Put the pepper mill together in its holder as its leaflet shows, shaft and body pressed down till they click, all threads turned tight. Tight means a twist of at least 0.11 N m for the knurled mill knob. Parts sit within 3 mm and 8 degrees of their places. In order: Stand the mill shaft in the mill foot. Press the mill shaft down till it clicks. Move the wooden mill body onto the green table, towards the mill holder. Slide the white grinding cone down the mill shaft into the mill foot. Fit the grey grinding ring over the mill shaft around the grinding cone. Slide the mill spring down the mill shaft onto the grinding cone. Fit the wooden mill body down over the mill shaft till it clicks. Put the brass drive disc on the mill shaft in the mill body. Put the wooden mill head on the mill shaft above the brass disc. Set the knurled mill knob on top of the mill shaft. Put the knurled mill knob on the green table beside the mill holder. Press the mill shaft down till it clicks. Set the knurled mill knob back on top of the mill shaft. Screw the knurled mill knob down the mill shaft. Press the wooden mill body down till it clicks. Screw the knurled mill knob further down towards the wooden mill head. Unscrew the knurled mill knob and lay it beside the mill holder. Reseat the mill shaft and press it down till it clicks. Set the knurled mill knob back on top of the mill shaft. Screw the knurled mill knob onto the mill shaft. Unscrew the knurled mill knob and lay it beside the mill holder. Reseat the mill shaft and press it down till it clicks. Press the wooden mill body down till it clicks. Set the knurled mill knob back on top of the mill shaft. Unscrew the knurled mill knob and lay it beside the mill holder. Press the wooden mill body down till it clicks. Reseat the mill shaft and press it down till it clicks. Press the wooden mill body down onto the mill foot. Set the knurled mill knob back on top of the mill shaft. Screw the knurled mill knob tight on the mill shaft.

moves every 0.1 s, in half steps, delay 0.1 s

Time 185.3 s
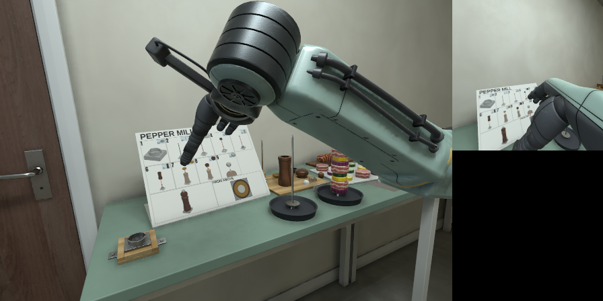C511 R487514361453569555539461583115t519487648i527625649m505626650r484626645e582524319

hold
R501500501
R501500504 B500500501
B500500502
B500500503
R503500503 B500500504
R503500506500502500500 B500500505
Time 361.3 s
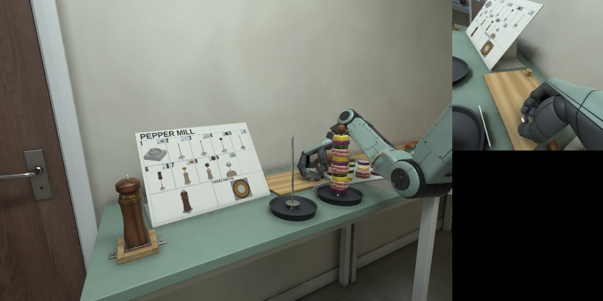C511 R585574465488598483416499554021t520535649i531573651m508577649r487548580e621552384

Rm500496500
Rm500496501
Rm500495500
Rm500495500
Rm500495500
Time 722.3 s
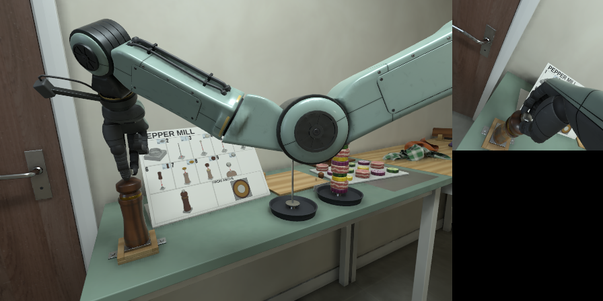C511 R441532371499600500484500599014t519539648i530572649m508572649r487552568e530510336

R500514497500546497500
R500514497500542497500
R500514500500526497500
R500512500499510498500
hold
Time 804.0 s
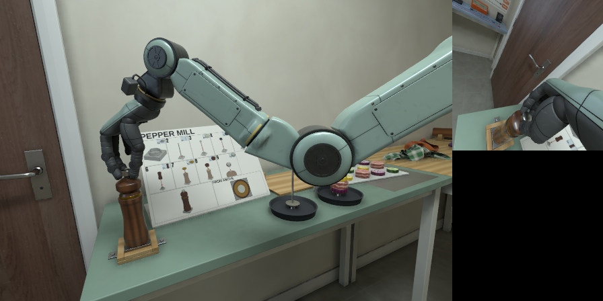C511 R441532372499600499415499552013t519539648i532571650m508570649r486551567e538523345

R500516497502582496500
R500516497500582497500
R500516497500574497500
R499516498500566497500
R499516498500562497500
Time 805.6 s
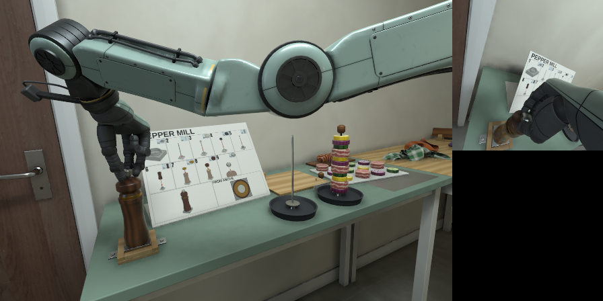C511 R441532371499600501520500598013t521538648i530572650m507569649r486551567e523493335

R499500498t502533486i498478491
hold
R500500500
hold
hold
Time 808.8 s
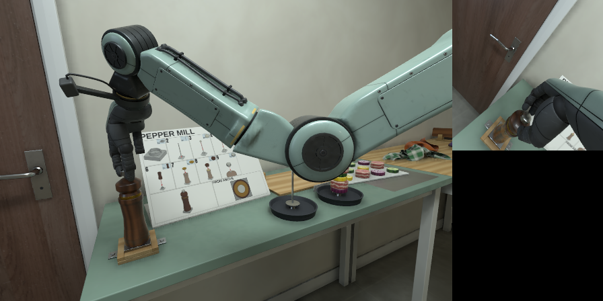C511 R441532371500600501433500575035t519529648i531583650m508583650r486549580e537522342

R500502503497418500500
R498500501498416501500
R498500501498416501500
R500500503497418500500
R500500503497420500500
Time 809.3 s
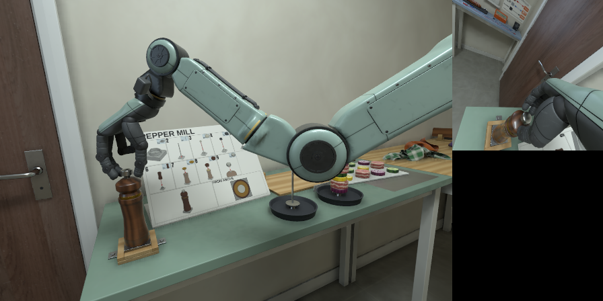C511 R441532372500600501401500511035t519529648i531583650m508583650r486549580e539522352

R498498501497424500500
R500498500497428500500
R500498500497432500500
R500498500497440500500
R500500500497448500500
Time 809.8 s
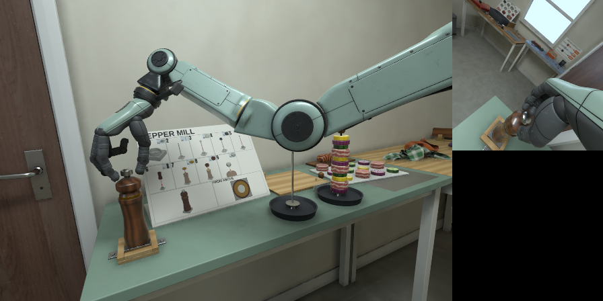C511 R440532372500600501418500443035t519529648i531583650m508583650r486549580e535509363

R500500500497458500500
R500498500499476498500
hold
hold
hold
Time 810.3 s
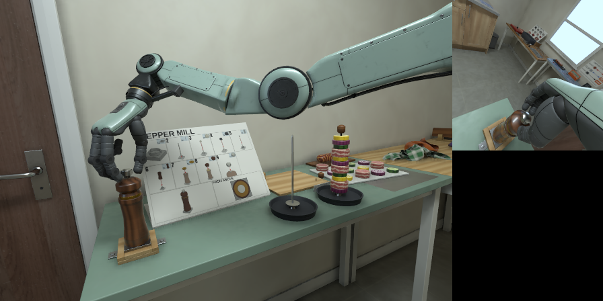C511 R440531372500600500440500420035t519529648i531583650m508583650r486549580e531495367

hold
R500496500
R500492500
hold
hold
hold
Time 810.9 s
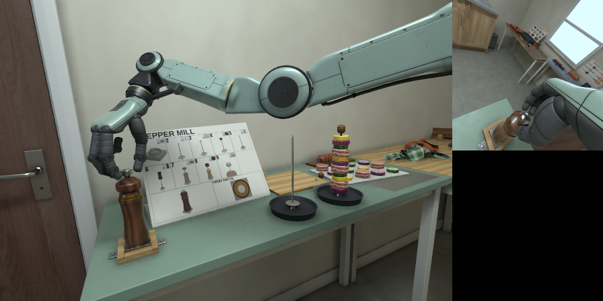C511 R440530372500600500440500420035t519529648i531583650m508583650r486549580e531495367

Rt500503500i500496500m500497500
Rt500504500i500495500m500495500
Ri500494500
Rt500503500i500494500m500495500
Rt500503500i500494500m500495500
Rt500503500i500494500m500495500
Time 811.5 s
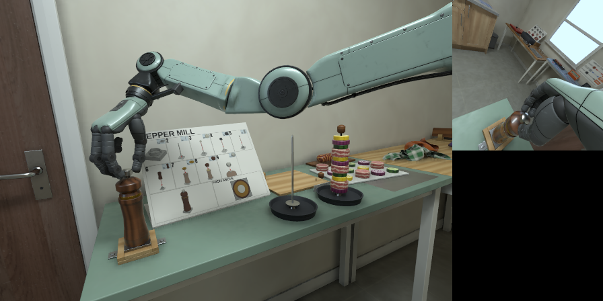C511 R440531372500600500440500420024t519533648i531576650m508577650r486549580e531495367

Rt500503500i500494500m500495500
Rt500499500i500499499m500495500
Rm500495500
Rt501507499i499495499m500498499
Rt502521494i498488497m500494496r500500497
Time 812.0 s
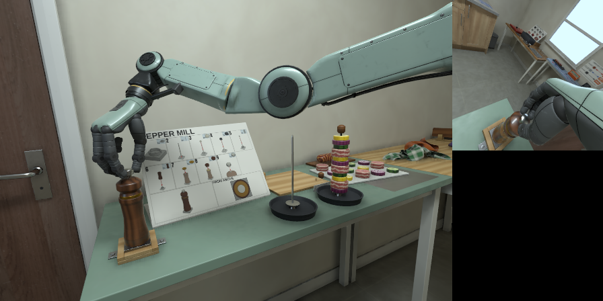C511 R440531372500600500440500420019t519533649i531572650m508570650r486549580e531495367

Rt502523494i498488497m500493496r500500496
Rt502524493i498487496m500491496
Rt503524492i497486495m499490495r500500497
Rr500500497
Rr500500497
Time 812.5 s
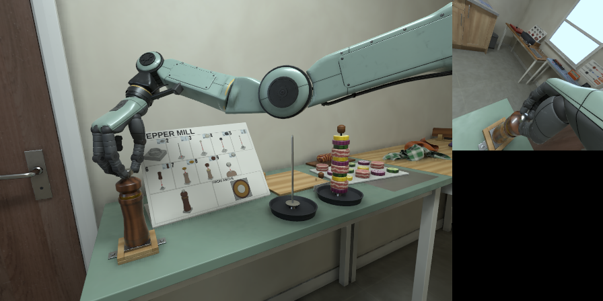C511 R440531372500600500440500420015t519537648i531571650m508570649r487549575e531495367

Rr500501497
R500502500r500501497
R500508500
R500512500r500501497
R501514502t503526491i497484494m500489495r500501497
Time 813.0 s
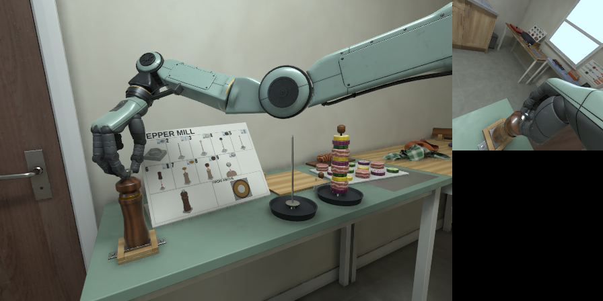C511 R440531372500600500440500420014t519537648i531571650m507570649r486550571e531495367

R500516500500510500500t503530489i497482493m500488495
R500516500500528500500t504533487i496481492m500486494r500501498
R500514500499540498500
R500514500500550497500
R500516500502560499500
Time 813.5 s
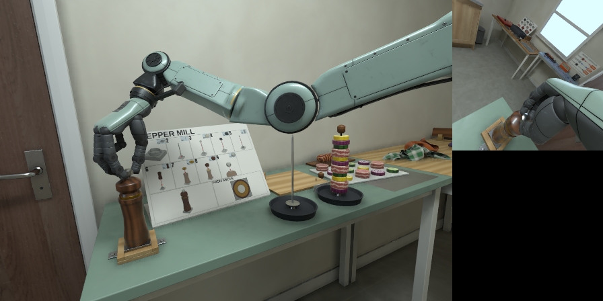C511 R440531372499600500426499432014t518537648i531570650m508570649r486551567e534504365

R502516499500564500500
R502514499499570498500
R500516500500578497500
R500516497500582497500
R500514497502582499500
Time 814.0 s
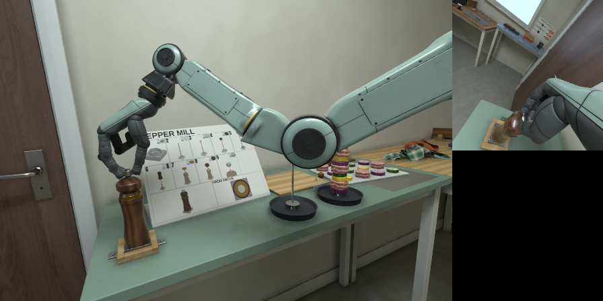C511 R441531372500600499400500498014t519537648i530571650m508570649r486551567e539522354

R499516498502584499500
R499516498500586497500
R500516497502586496500
R500516497503584497500
R500514497503582497500
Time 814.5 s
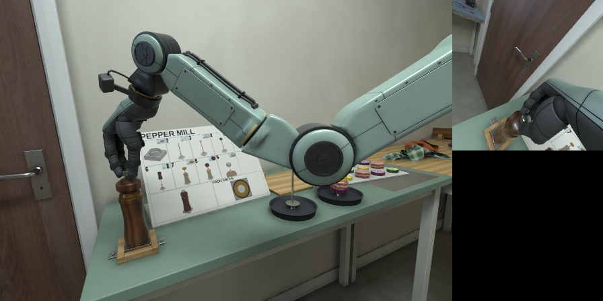C511 R441531372499600499430500571014t519537648i530571650m508570649r486551567e536520341

R499516498502576496500
R499516498500570497500
R499514498500564497500i497480492m499487494
R499514498500558497500
R500514497500550497500
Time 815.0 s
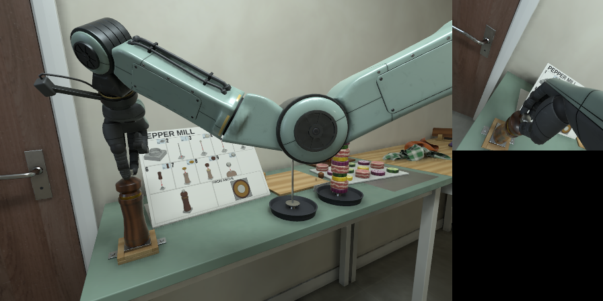C511 R441531372499600499490501599014t519538648i531570650m508570649r486551567e527504336

R500514497500544497500
R499514498500534497500
R500514500500518497500
R500514500t506531488
hold
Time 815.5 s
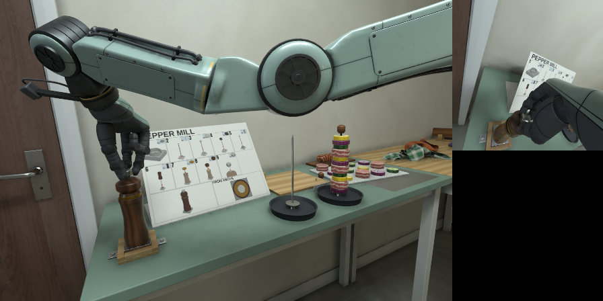C511 R441531371500600500520500598013t518538648i532570650m508570649r486551567e523492335

hold
hold
R500510500i495480491
R500506500
R500502500
R500500500500500500500
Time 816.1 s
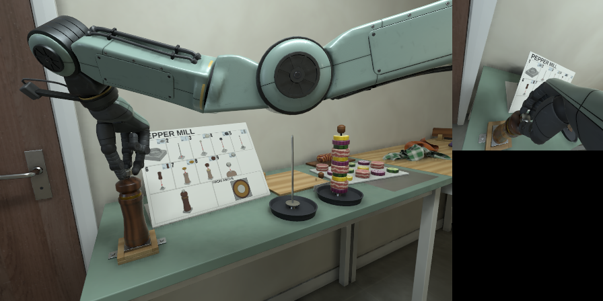C511 R441531371500600500520500598014t519537648i532570650m508570649r486551567e523492335

hold
hold
hold
Rt503521493i497486495m500492497
Rt501505499i499497499m500498499
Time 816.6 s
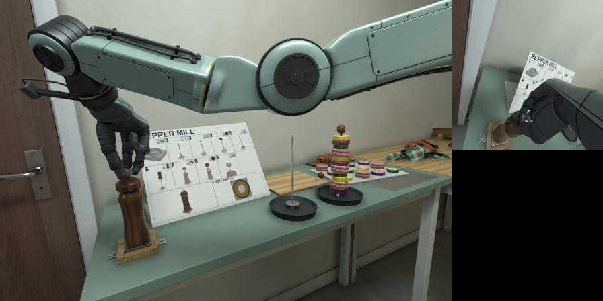C511 R441531371500600500520500598014t519537648i532570650m508570649r486551567e523492335

Rt500499500i500501500m500501500
hold
Rt500500499i500501500m500501500
Rt500500499m500501500
Rt500497500i500503500m500504500
Rt500493500i500510499m500509500r500498505
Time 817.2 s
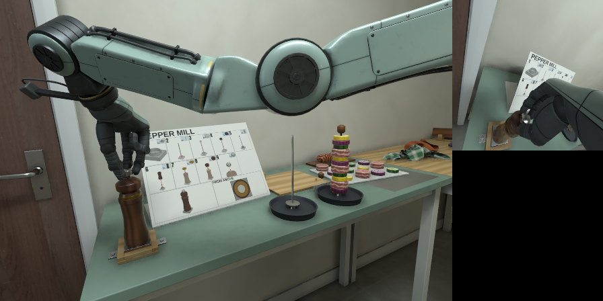C511 R441531371500600500520500598020t519534648i532573650m508573649r486551567e523492335

Rt500492501i499513499m500512500r500499506
Rt500496501i499508500m500508501r500500508
Rt500500501i499502501m500503501r500499507
Ri499498500r500499506
Rr500498504
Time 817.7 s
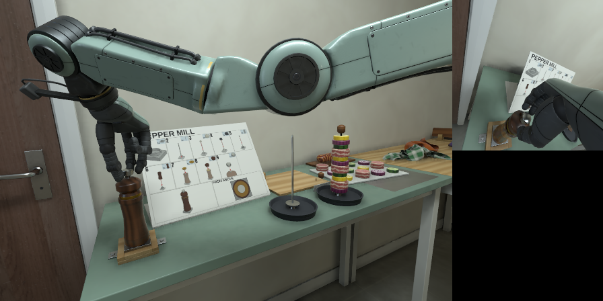C511 R441531371500600500520500598036t519528649i531584650m508584650r487550577e523492335

hold
hold
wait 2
R500500500500482500500
R500500500500466500500
R503500500500460500500
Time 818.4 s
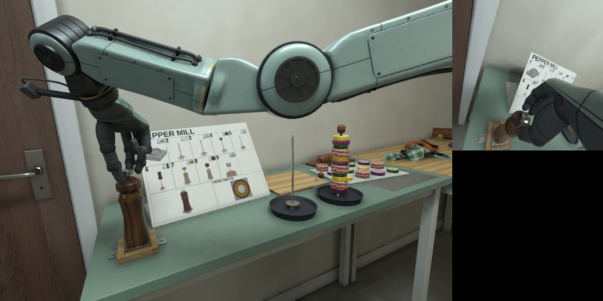C511 R440531371500600500511500599035t519529649i531582650m508583650r487548579e525499335

R501500502500450500500
R500502500500442500500
R500500500500440500500
R501500502500432500500
R501500502498424501500
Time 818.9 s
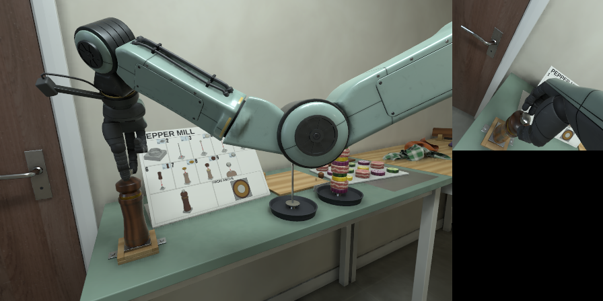C511 R440531371501600500459500591035t519529649i531582650m508583650r487548579e533516338

R501500502498420501500
R503500503498416501500
R500500503498414501500
R498500501497416500500
R498500501497416500500
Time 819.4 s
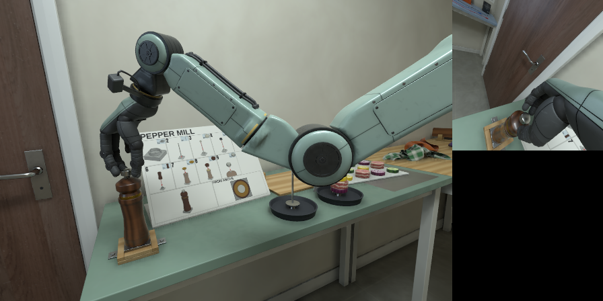C511 R441531372500600501406500534035t519529649i531582650m508583650r487548579e539523350

R500500503497418500500
R500498503497420500500
R500498500497422500500
R500498500497428500500
R498500501497434500500
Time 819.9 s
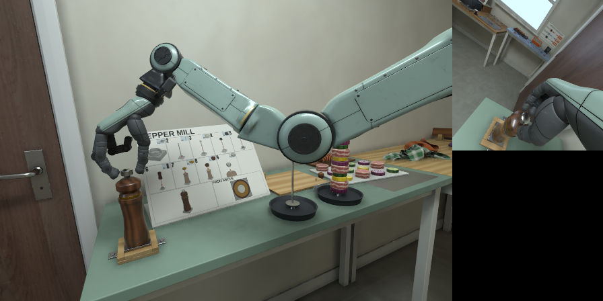C511 R440531372500600501409501458035t519529649i531582650m508583650r487548579e536512362

R500500500497442500500
R500498500497448500500
R500498500497458500500
R501498502500478500500
hold
